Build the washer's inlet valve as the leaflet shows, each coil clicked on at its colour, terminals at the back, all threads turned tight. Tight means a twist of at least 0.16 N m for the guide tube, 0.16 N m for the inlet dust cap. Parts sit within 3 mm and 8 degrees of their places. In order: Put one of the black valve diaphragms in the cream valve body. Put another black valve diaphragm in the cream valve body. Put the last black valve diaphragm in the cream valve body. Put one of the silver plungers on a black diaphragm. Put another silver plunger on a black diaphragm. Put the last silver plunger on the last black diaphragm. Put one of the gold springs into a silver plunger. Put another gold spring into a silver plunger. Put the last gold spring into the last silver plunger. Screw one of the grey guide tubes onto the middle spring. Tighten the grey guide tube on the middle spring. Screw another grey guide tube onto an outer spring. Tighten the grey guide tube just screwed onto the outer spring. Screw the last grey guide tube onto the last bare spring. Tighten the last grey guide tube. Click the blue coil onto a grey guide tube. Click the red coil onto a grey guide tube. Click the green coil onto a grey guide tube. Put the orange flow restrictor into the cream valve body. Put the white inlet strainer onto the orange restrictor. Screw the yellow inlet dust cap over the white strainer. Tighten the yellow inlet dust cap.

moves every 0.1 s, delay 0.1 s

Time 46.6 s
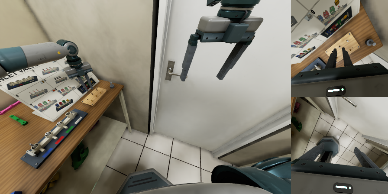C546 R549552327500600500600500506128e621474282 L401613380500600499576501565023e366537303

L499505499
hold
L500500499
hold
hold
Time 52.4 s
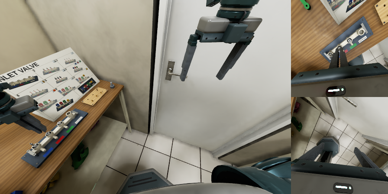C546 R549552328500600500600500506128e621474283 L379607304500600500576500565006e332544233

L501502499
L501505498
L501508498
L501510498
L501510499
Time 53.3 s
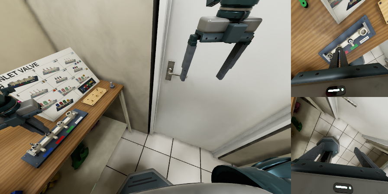C546 R549552328500600500600500506128e621474283 L379612303500600500576500565006e332546233

hold
L501499499500500500510
L501499499500500500509
hold
hold
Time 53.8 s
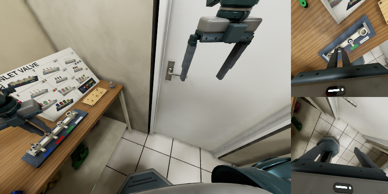C546 R549552328500600500600500506128e621474283 L379613303500600500576500565015e332546233

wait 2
L500493499
L500487499
L501477502
L503471506500500500508e502487510
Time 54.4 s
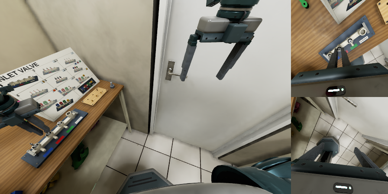C546 R549552328500600500600500506128e621474283 L379609304500600500576500565015e332545233

L508471521e504480525
L513475538
L517483555
L520490566
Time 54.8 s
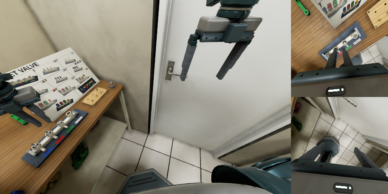C546 R549552328500600500600500506128e621474284 L383600315500600500576500565023e334537246

L522496571
L523500572e526485569
L523502572e530487567
L523503572e533491564
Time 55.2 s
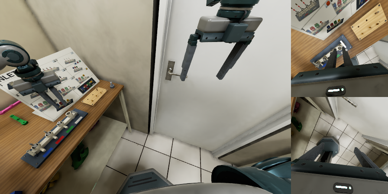C546 R549552328500600500600500506128e621474283 L390600340500600499576501565023e343532269

L522504572e536495562
L522505572
L522506572
L521508571
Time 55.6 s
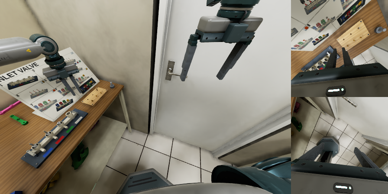C546 R549552328500600500600500506128e621474283 L397601365500600499576501565023e356531291

L521513569
L519517564
L515523550
L509526534
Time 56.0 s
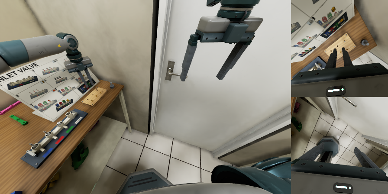C546 R549552327500600500600500506128e621474282 L404607387500600498576501565023e372535309

L504524517
L500519506e507508506
L499511501e502504501
hold
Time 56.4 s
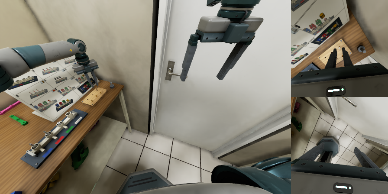C546 R549552327500600500600500506128e621474282 L405614392500600500576500565023e376539312

hold
hold
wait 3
L499499498
hold
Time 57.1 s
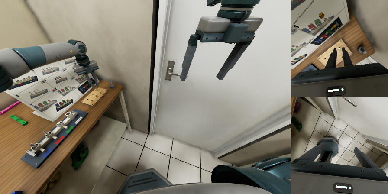C546 R549552327500600500600500506128e621474283 L405615392500600500576500565023e376539312

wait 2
L500503499
L500508499
L500515499
L500518499
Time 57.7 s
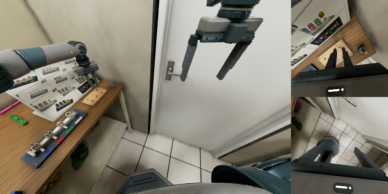C546 R549552327500600500600500506128e621474283 L405617392500600500576500565023e376540312

L500517498
L500513498
hold
hold
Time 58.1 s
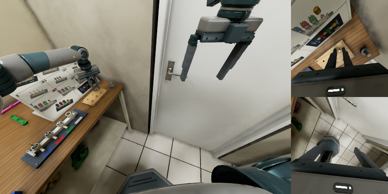C546 R549552327500600500600500506128e621474283 L405622392500600500576500565023e376543312

hold
L500499499500500500484
hold
L500500499
L500500499500500500497
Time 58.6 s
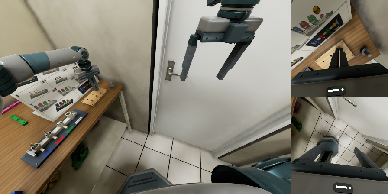C546 R549552327500600500600500506128e621474283 L405623392500600500576500565006e376543312

hold
hold
L500494499501500500506
L499488498
L498478494
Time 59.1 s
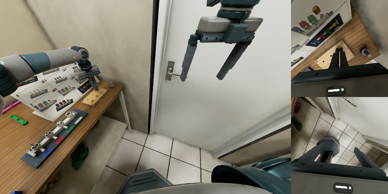C546 R549552327500600500600500506128e621474283 L405622392500600500576500565006e375542312

L496470485
L492465470
L488465455
L484470442
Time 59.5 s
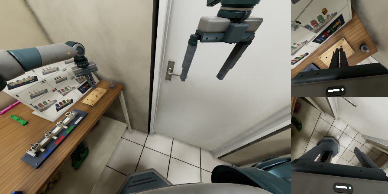C546 R549552327500600500600500506128e621474282 L403612386499600501576500565006e368536305

L482475435e459484454
L480480431
L481484430498500499500
L481487429
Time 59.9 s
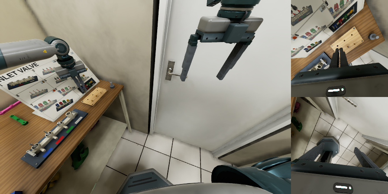C546 R549552327500600500600500506128e621474283 L397604364499600502576499565006e353532287

L481488429
L480490428e469502442
L480492429e472505441
L481497431e475509441
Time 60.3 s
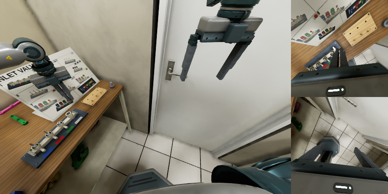C546 R549552328500600500600500506128e621474283 L391600340500600501576499565006e341532266

L483503436e479512444
L487512450e485514457
L491518466
L496519483
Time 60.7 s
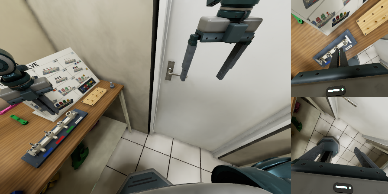C546 R549552328500600500600500506128e621474284 L385602320500600501576499565006e335537250

L499516493
L500510497
hold
hold
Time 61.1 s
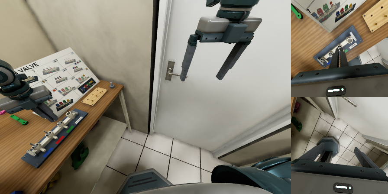C546 R549552328500600500600500506128e621474283 L384607317500600500576500565006e335539248

L501499499
hold
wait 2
L501499500
L502499500
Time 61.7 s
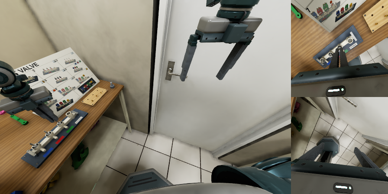C546 R549552328500600500600500506128e621474283 L384607317500600500576500565006e335539248

hold
hold
hold
L501501499
L501504499
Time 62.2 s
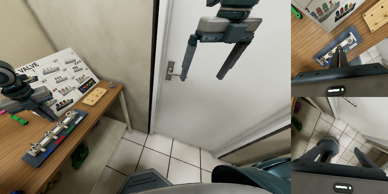C546 R549552328500600500600500506128e621474283 L384608317500600500576500565006e335539249

L501508498
L501510498
L500510499
L500508499
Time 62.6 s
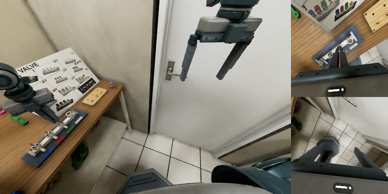C546 R549552328500600500600500506128e621474283 L385611317500600500576500565006e335540249

hold
L501502499
hold
hold
hold
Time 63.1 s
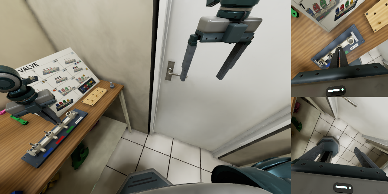C546 R549552328500600500600500506128e621474283 L384612317500600500576500565006e334541249

L501499499500500500510
L501499499500500500509
hold
hold
hold
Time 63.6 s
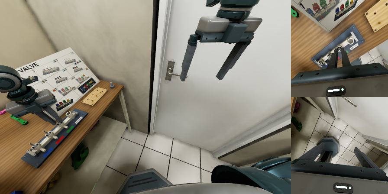C546 R549552328500600500600500506128e621474283 L385612317500600500576500565015e334541249

hold
L501493499
L501487500
L501479501
L503475505500500500508
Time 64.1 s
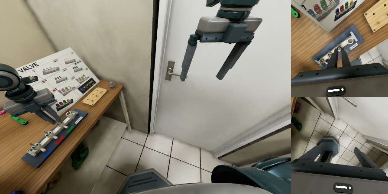C546 R549552328500600500600500506128e621474283 L385609317500600500576500565015e335540249

L509477518
L517484533e513483538
L525494549e520483555
L530501559e525485562
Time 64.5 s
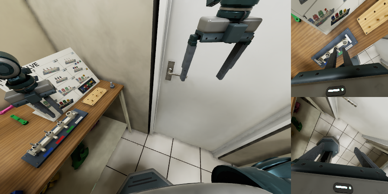C546 R549552328500600500600500506128e621474284 L388603325500600500576500565023e337537255

L533507564
L533511565
L532516564
L530520560
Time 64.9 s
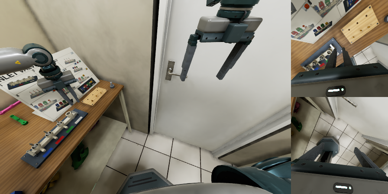C546 R549552328500600500600500506128e621474283 L399606347500600499576501565023e346533277

L524523548
L517525533e523510532
L509523517
L503518506
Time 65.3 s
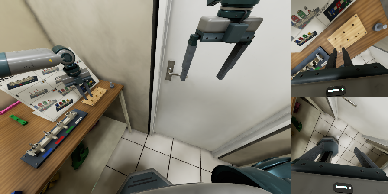C546 R549552327500600500600500506128e621474282 L407615363500600499576501565023e358536295

L500511501
hold
hold
hold
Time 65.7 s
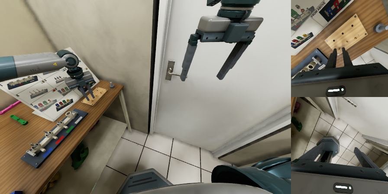C546 R549552327500600500600500506128e621474283 L407618364500600500576500565023e358537295

hold
hold
hold
L500499498
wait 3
L500504499
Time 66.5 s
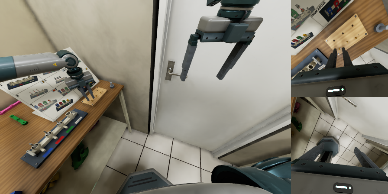C546 R549552327500600500600500506128e621474283 L407618364500600500576500565023e358537295

L500510499
L500514499
L500513499
L500508499
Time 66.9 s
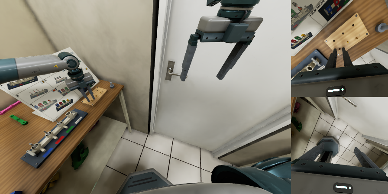C546 R549552327500600500600500506128e621474283 L407621364500600500576500565023e358540295

hold
hold
L500499499500500500484
hold
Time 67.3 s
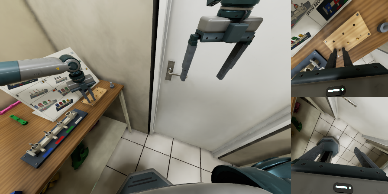C546 R549552327500600500600500506128e621474283 L407623363500600500576500565020e358540295

hold
L500499499500500500497
hold
hold
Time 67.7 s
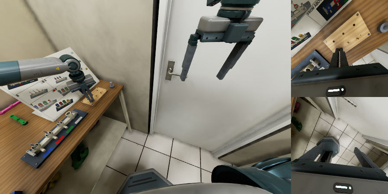C546 R549552327500600500600500506128e621474283 L407623364500600500576500565006e358540295

L500494499501500500506
L500487498
L498477493
L494469484
L487465469
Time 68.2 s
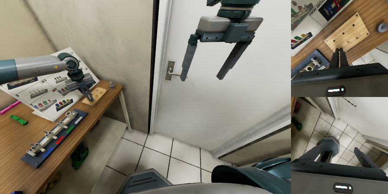C546 R549552327500600500600500506128e621474283 L406618362500600501576499565006e356537293

L480466453e475484461
L475470441499500500500
L472474435
L471478433
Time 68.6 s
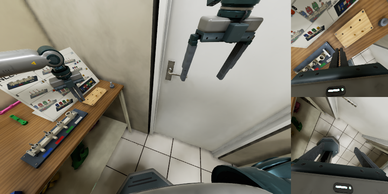C546 R549552327500600500600500506128e621474283 L399607347500600501576499565006e346533276

L470480432
L471482432e474506434
L471483431e478508432
L471484431
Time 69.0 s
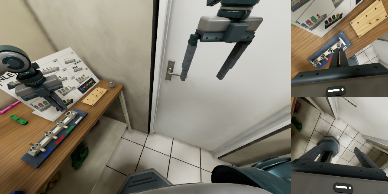C546 R549552328500600500600500506128e621474283 L389600324500600501576499565006e336535253

L471486431
L471491433
L473497437
L479507450
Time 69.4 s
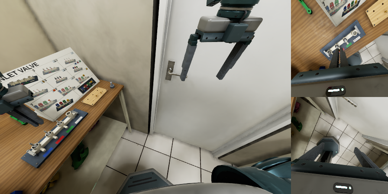C546 R549552328500600500600500506128e621474283 L380596304500600501576499565006e332541234

L486515465
L493518481
L497516492
L500510497
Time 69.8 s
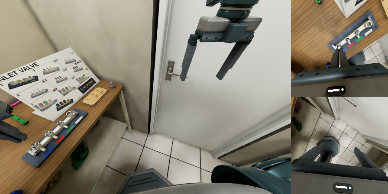C546 R549552328500600500600500506128e621474284 L374601290500600500576500565006e332549217

hold
hold
hold
hold
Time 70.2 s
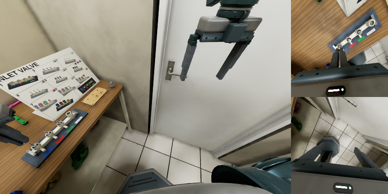C546 R549552328500600500600500506128e621474283 L374603289500600500576500565006e332549217

hold
hold
L501499500
L502499500
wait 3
L501502499
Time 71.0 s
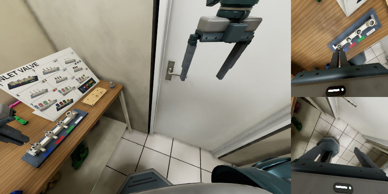C546 R549552328500600500600500506128e621474283 L374603289500600500576500565006e332549217

L501505499
L501509499
L501510500
L501510500
